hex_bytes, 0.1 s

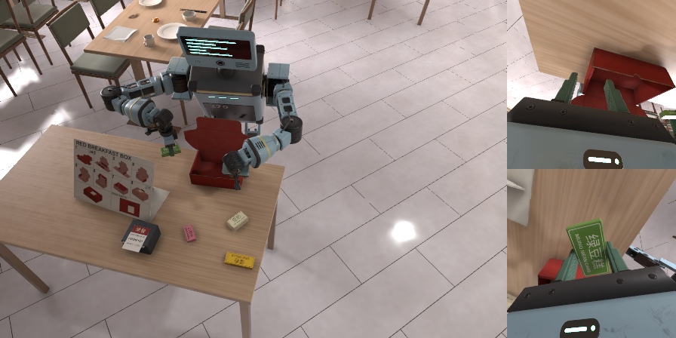R -415 1293 1249, -1 100 1, -34 -1 94, 49. L -72 1259 1056, 6 90 43, -99 0 12, 50. Base. Camera 1410, 0 76 66, 100 0 0

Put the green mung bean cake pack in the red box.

71A72B7FA7EE80B65BA428008008008008008008B0800800800
